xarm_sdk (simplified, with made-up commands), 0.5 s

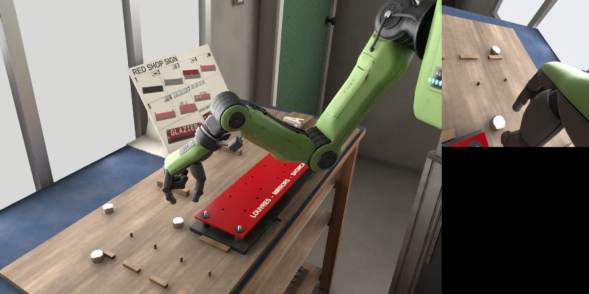R 571 -230 87, -1 0 -100, 96 -26 -1, 19, tips 15 23 124, 15 71 125, 6 43 74, -10 41 66. Base. Camera 791 456 579, -37 -81 -45, -91 41 1
arm.set_servo_cartesian([570.8, -230.0, 87.1, -179.4, 0.1, 74.8])
arm.set_gripper_position(171)
arm.move_thumb(14.7, 22.8, 124.1)
arm.move_index(14.9, 70.9, 125.3)
arm.move_middle(6.3, 43.3, 74.0)
arm.move_ring(-10.1, 40.7, 65.8)
base.move(0.0, 0.0, 0.0)

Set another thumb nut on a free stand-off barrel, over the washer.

arm.set_servo_cartesian([584.6, -233.7, 68.8, -180.1, 0.0, 74.9])
arm.move_thumb(14.9, 22.8, 124.0)
arm.move_index(15.0, 70.5, 125.4)
arm.move_middle(6.3, 43.3, 73.7)
arm.move_ring(-10.1, 40.7, 65.4)
